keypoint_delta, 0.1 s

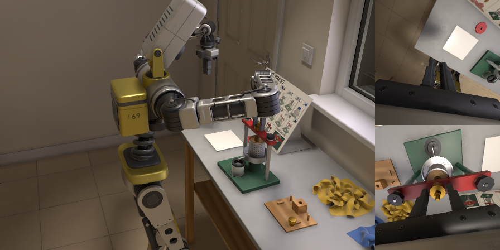R 285 839 1517, 0 100 0, -42 0 91, 39. L 88 752 1892, 0 100 0, 61 0 -79, 12. Base. Camera 1074, 0 48 88, 100 1 0

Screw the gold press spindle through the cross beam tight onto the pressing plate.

R500500500484500535517500464 L500500500 B500500500
